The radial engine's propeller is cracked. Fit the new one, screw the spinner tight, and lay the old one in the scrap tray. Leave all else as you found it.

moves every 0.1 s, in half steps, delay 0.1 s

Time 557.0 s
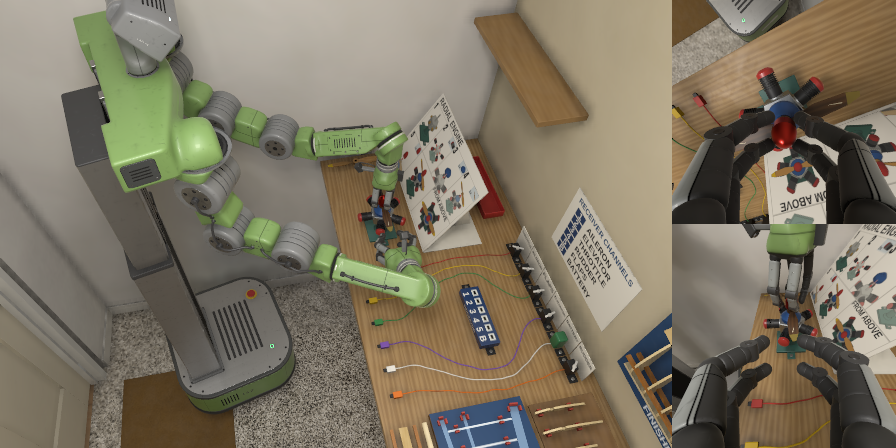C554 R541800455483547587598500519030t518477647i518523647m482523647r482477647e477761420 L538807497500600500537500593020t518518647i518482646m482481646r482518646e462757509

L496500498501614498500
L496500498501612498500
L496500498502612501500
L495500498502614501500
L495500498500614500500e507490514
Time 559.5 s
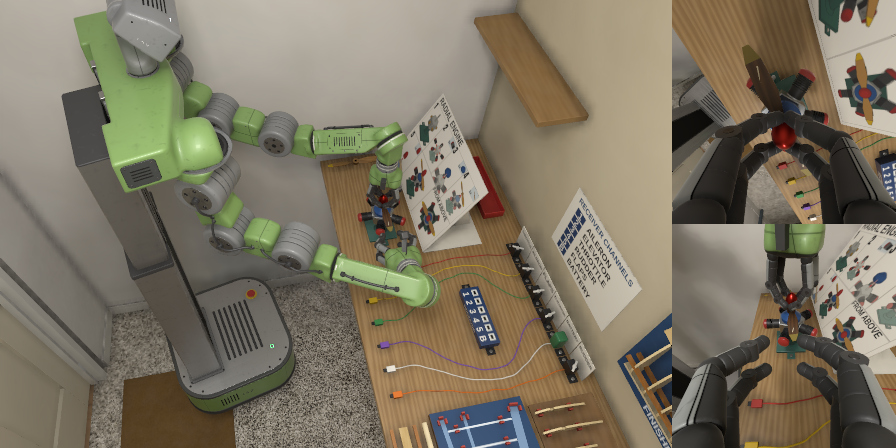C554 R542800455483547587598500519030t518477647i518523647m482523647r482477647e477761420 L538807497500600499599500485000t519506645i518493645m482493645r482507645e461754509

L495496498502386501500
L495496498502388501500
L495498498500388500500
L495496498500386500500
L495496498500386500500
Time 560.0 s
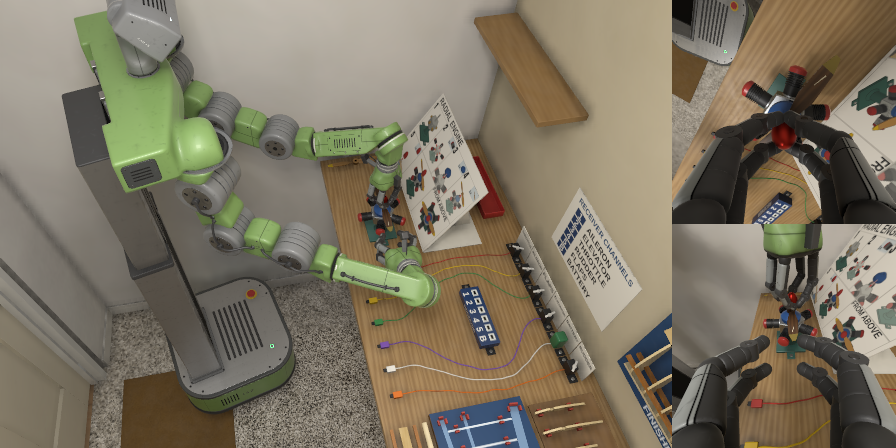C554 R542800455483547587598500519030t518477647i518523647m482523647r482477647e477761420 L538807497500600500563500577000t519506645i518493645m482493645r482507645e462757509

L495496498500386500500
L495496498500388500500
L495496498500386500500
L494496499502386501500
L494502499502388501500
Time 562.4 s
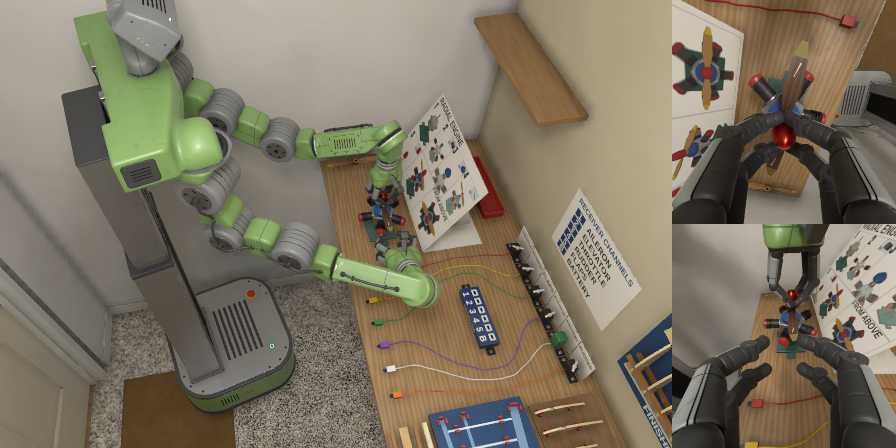C554 R542800455483547587598500519030t518477647i518523647m482523647r482477647e477761420 L538806497500600499408500461000t519506645i518493645m482493645r482508645e462759509

L492470499
L490466502502508501500
L487474509502516501500
L483486519502534501500
R496500498 L478496523502550501500
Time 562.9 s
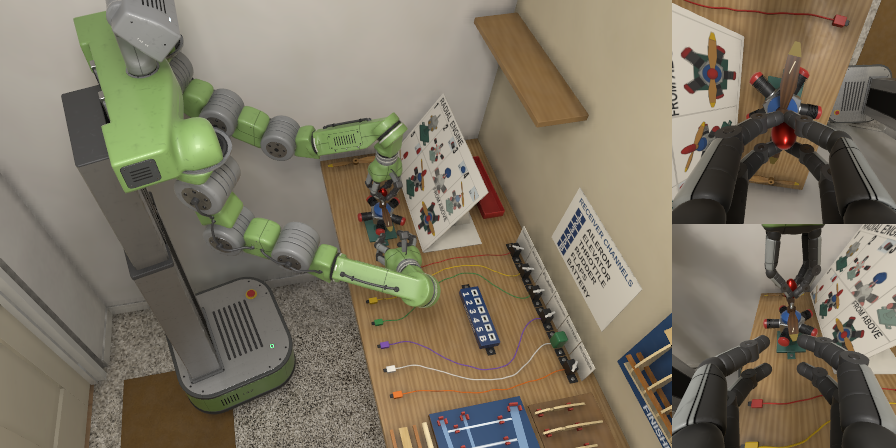C554 R541800455483547587598500519030t518477647i518523647m482523647r482477647e477761420 L537799499500600500405500469000t519506645i518493645m482493645r482508645e462759510

R496500514 L474504528502562501500
R493500534 L473506530500564500500t499495498i500507497m500508497r500492497
R491500559 L473508531500566500500t499494497i500508496m500509496r500491496
R488498580 L474508532502566501500i500509496m500510495
R488500594 L474510532502566501500
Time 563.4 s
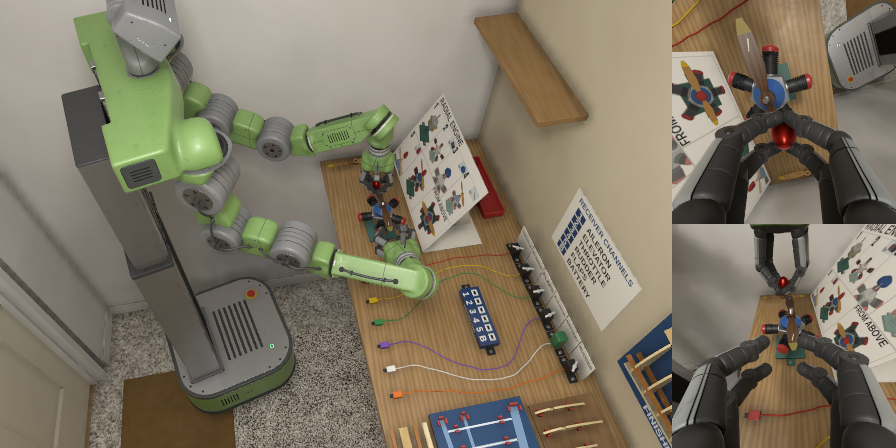C554 R541800462483547587598500519030t518477647i518523647m482523647r482477647e475763423 L532800506500600500402500519000t519506645i518493645m482493645r482507645e458763514

R488500598 L474510532502564501500
R487500595 L475510530502564501500
R489500587 L476508529501566503500
R491500568 L475508530501566503500
R491500549 L473508530502564501500
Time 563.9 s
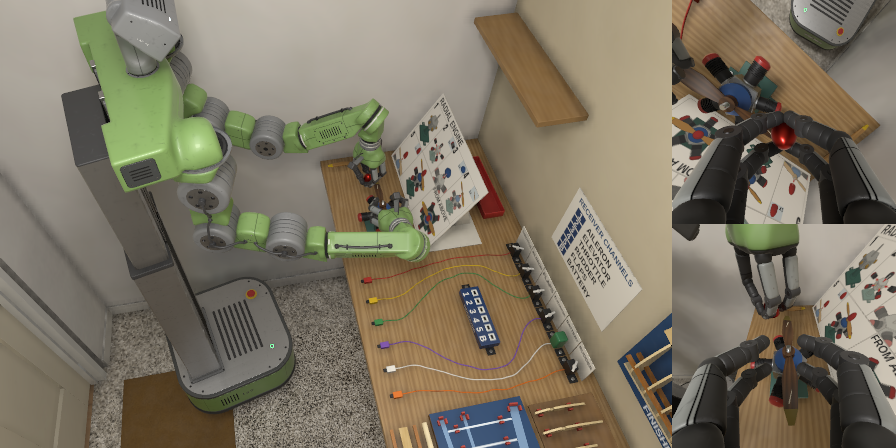C554 R539800488483547587598500519030t518477647i518523647m482523647r482477647e470768433 L527803515500600500430500571000t519506645i518493645m482493645r482507645e452766518

R493500530 L473508530502564501500
R496500518e515504516 L475508530502566501500e487496529
R498500510e513506515 L476510529502566501500e499496522
R498500505 L476510529500564500500
L477512527500564500500
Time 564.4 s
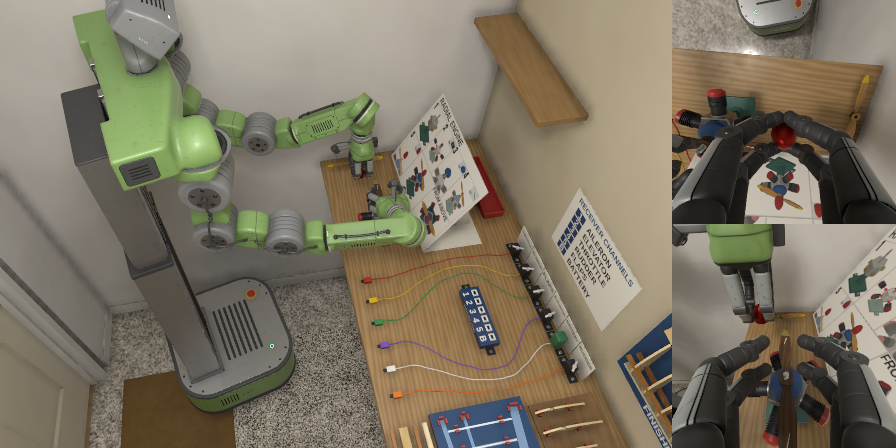C554 R538800498483547587598500519030t518477647i518523647m482523647r482477647e469770436 L521805524500600501482499598000t519506645i518493645m482493645r482507645e446766522

L480516524502562501500
L482534520502548501500
L484552517502532501500
L491570511502516501500t499495498i500507497m500507497r500493497
R497500497 L495584502t499497499i500505498m500505498r500495498
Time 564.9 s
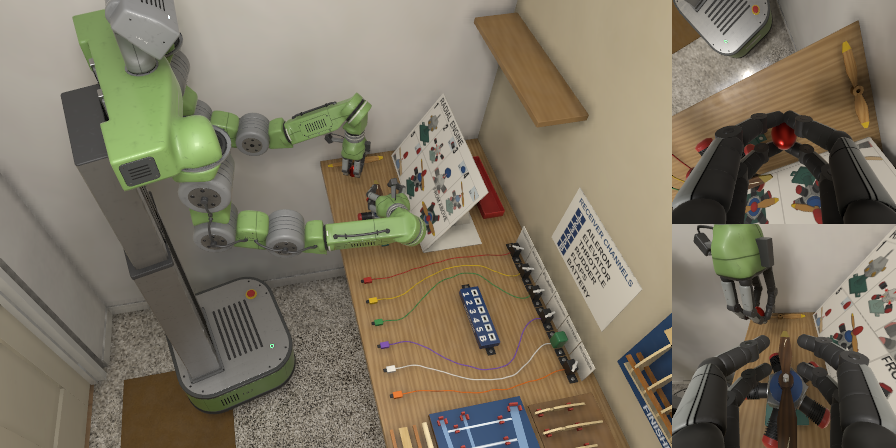C554 R538800498483547587598500519030t518477647i518523647m482523647r482477647e469770436 L517813531500600501529499596000t519506645i518493645m482493645r482507645e440770525

L497588497t499496498m500506497r500494497
L497584497t499495498i500507497m500507497r500492497
L497570497t499494497i500508496m500509496r500491496
L496554498i500509496
L496536498r500491496
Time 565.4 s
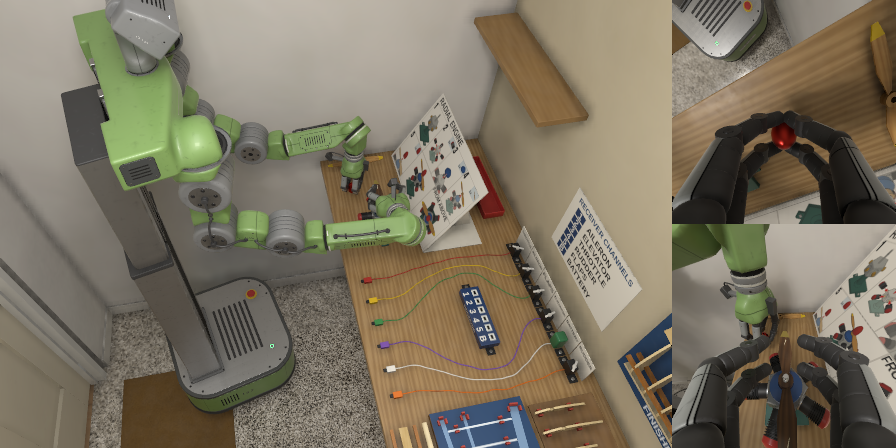C554 R538800498483547587598500519030t518477647i518523647m482523647r482477647e469770436 L516835532499600501531499595000t519506645i518493645m482493645r482507645e438779526

L499524497
L499514497t499496498i500507497m500507497r500493497
L497510497t499497499i500505498m500505498r500495498
hold
hold
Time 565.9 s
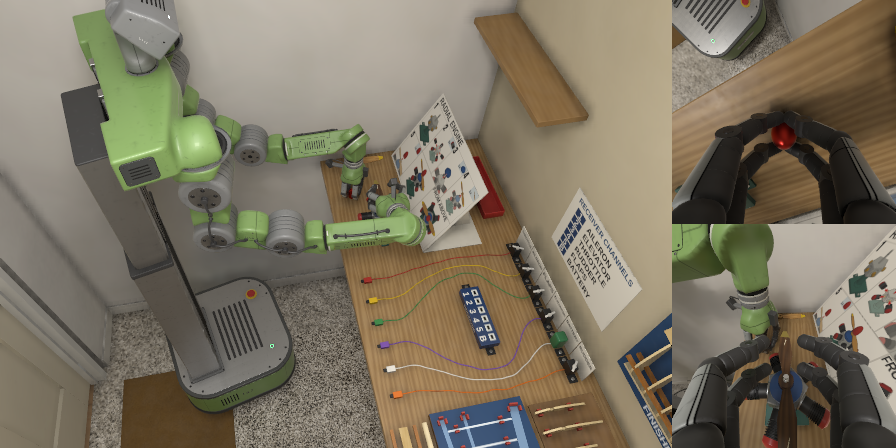C554 R538800498483547587598500519030t518477647i518523647m482523647r482477647e469770436 L516841532500600501531499595000t519506645i518493645m482493645r482507645e438781526

Lt499501499i500500499m500500499r500500499
Lt499510501i500491501m500491501r500509501
L497500497498502499500t499516501i500485501m500485501r500514501
Lt499515501i500485501m500485501r500515501
L498500499500500500500t500509500m500490501r500510501
